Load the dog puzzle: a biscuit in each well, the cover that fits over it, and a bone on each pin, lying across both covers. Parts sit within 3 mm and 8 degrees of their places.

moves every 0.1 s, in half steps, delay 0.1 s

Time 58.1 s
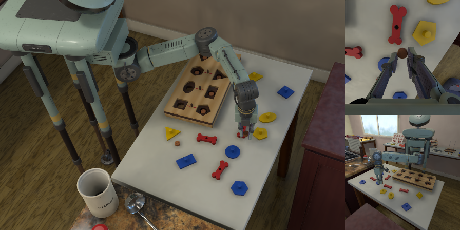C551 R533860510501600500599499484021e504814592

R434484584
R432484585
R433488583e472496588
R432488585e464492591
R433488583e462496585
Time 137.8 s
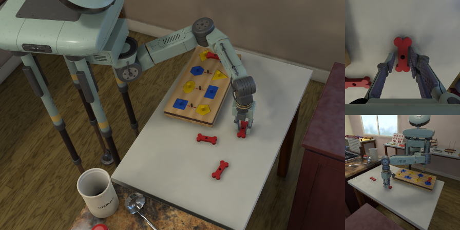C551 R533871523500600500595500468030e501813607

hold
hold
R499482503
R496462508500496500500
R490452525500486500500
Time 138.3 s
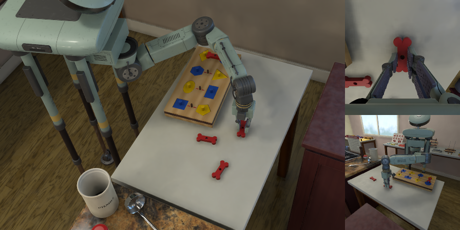C551 R533869523500600500595500468020e501812607

R483456542500476500500e480468539
R477464557500468500500
R473466562500464500500
R472474565501462502500
R474478564501462502500e465476557
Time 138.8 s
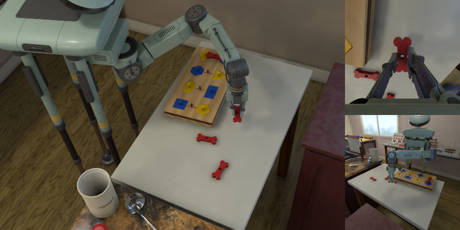C551 R528858536501600500600499493020e495805618

R474480564501464502500e461476558
R473480562501464502500e460480556
R471484563501462502500e462494556
R472486565500462500500e467516558
R472486565500464500500
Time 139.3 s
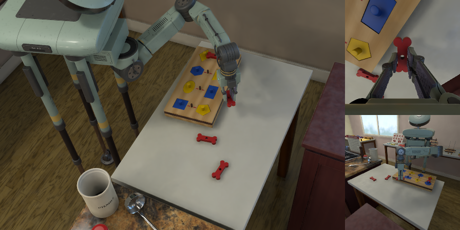C551 R521854553501600500596500528020e485800634

R474486564501464502500
R474488564501462502500
R474490564501464502500
R472490567501464502500
R472490565501462502500e437486545
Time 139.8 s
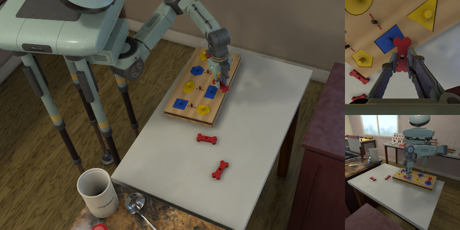C551 R514850570500600500581500558020e474801648

R473494562500462500500e436486541
R472496565500462500500e434490540
R474498564501464502500
R474500564501464502500
R476504559501466502500
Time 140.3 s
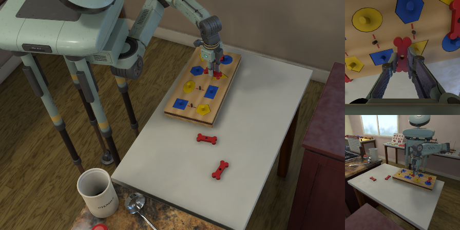C551 R506849589500600500555500584020e453799662

R478508552500470500500
R483514538502480499500
R490518525502486499500e472500510
R494514513501492502500
hold
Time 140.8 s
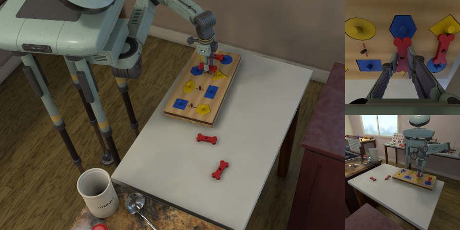C551 R502852598500600500539500592020e444801666

hold
hold
R502506499
R503514501
R503522501
R500524500
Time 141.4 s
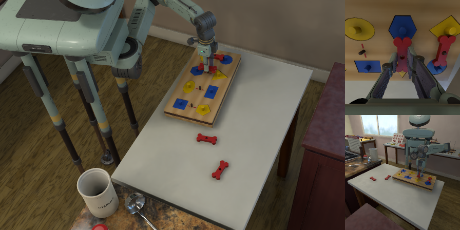C551 R502854598500600500539500592020e444801667

R500524500
R500520500
R500514500
R500506500500500500512
hold
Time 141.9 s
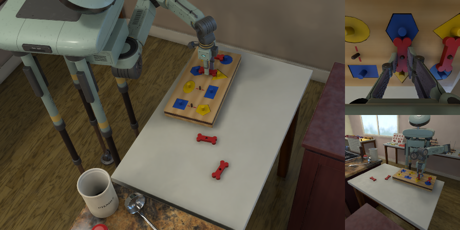C551 R502859598500600500539500592020e445804667

hold
hold
hold
hold
R500480500
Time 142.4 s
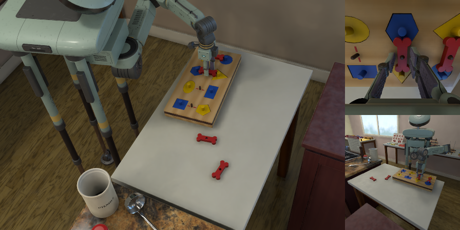C551 R502859598500600500539500592032e445804667

R500462494e497476492
R501462466500490500500e522476484
R503476435500478500508e555492475
R504488409500470500500e577492460
R505496399500468500500e589498452
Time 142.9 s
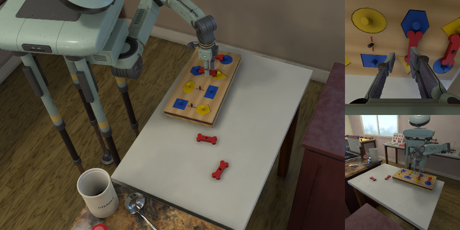C551 R502852589500600500529500596035e450800664

R503498393500466500500e590494443
R503502393500466500500e592504436
R504504391499464498500e588502429
R505504394497466499500e584512424
R504506395497466499500e574502419
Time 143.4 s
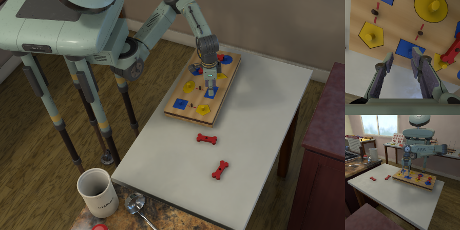C551 R503852561500600501498499600040e473800648

R503508393498466501500e571506412
R505506394499466498500e566512409
R505508394499464498500e554502405
R504510391497464499500e544492400
R504510391497464499500e544510400
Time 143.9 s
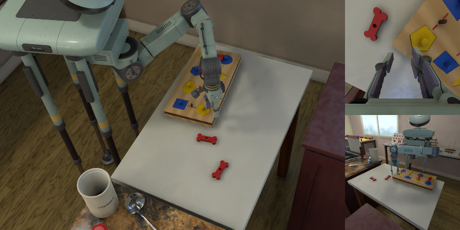C551 R504854533500600501467499594040e491801624

R505510392497466499500e539518400
R505512394498466501500e528508399
R504512397500466500500e516496399
R503512393499464498500e510496395
R505514392499464498500e504500397
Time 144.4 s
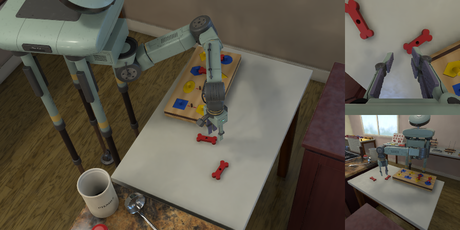C551 R505857504499600501440499580040e500802597

R505514394497466499500e499504401
R505516405497470499500e496510410
R505516416497474499500e493510420
R505518437497480499500
R506516458497486499500
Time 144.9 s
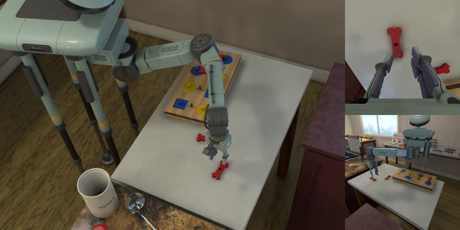C551 R506861479499600501420499560040e499804571

R505510479499492498500
R502504493
hold
hold
hold
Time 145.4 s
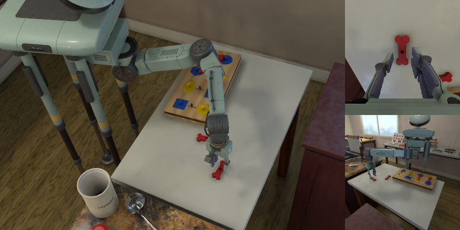C551 R506863475500600501417500556040e499805565

hold
R500520500
R502540499
R503542501
R500526500498500501472
R498512501
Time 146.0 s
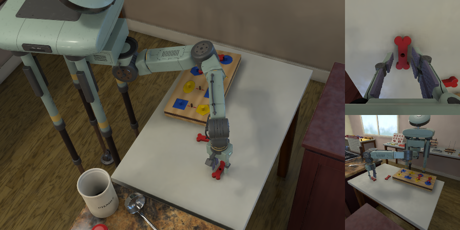C551 R507869475500600500417500556040e500808565

R500506500
hold
hold
hold
R499482504
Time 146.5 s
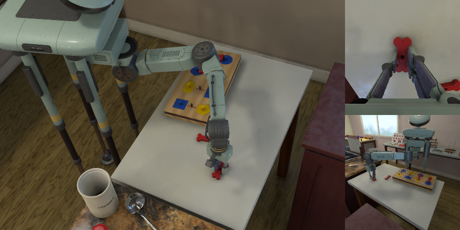C551 R507871475500600500417500556021e500809566

R498464513502504499500e495476515
R494458538500516500500e498470537
R490464563500526500500
R488470582501532502500
R487472589503536501500
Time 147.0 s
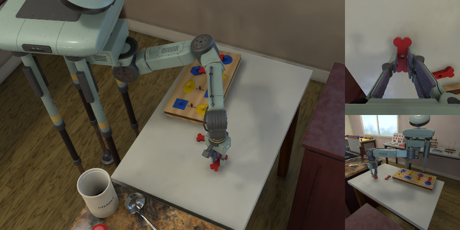C551 R505864483501600499424501565020e500804574

R486474594503538501490e499486589
R485476596501538502500e494488593
R486478594501538502500
R487480596503538501500
R486482594503538501500
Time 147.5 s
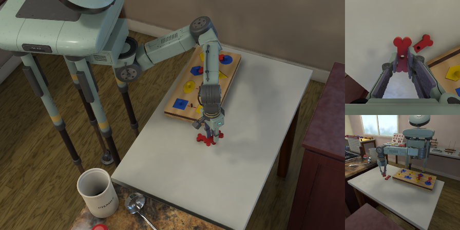C551 R502857507500600499449501586020e500802598

R484482594501538502500e480508589
R484484594501538502500e474508590
R487484596503538501500
R487486596503538501500
R486488594500538500500
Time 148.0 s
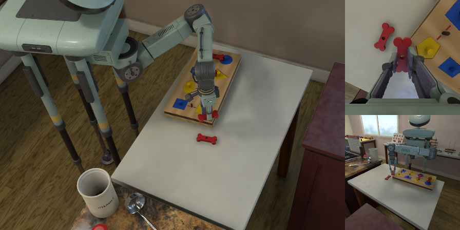C551 R498853532500600500481500598020e494804621

R485490592500538500500e459522582
R487490596503538501500e442498584
R487492596503538501500e434496584
R485494592503536501500e428492578
R487500583501534502500e433506570
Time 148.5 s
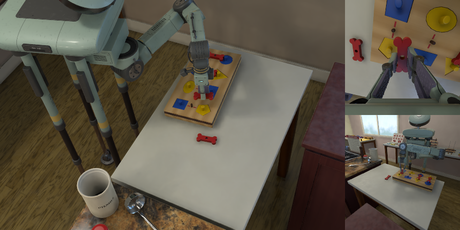C551 R495850556501600500515500599020e481808644

R490504574501530502500e436504558
R493512553500522500500e445496543
R494518536502514499500e461498528
R496514518
hold
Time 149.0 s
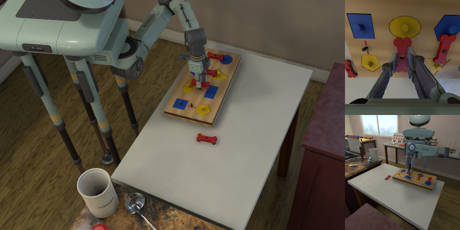C551 R492852574500600500538500592020e465809658

hold
R500498500500500500500
R500500500
R502506499
R502514499
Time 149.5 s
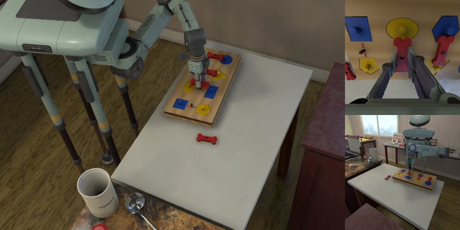C551 R492852574500600500538500592020e465809658

R500522500
R500526500
R500524500
R500520500
R500514500
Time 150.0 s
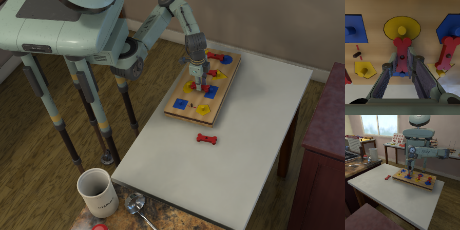C551 R492858574500600500538500592020e466812659

R500506500500500500512
R500502500
hold
hold
hold
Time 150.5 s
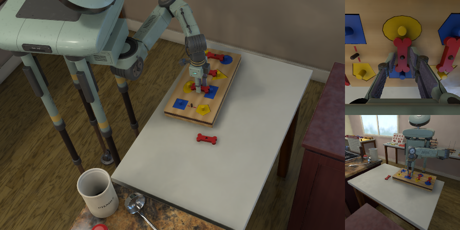C551 R492860574500600500538500592032e466813659

hold
R500480500
R501460496
R502452474e517462475
R503456448500498500508
R504472420500496500500
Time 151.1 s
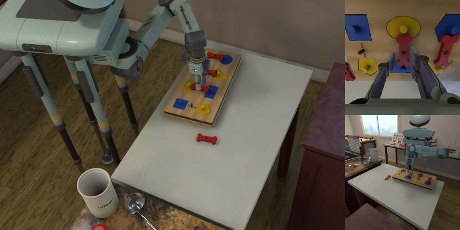C551 R492853572500600500538500592032e467809657

R506488403500496500500
R505502394500496500500e565462412
R505508394500496500500e563474408
R506514396498496501500e569508406
R508520396497496499500e568520402
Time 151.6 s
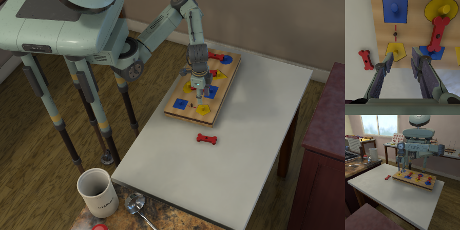C551 R493850547500600501535499594040e483799636

R507526398497496499500e553510403
R505530399497496499500e541502405
R504534409498496501500
R506538426500496500500
R506536449
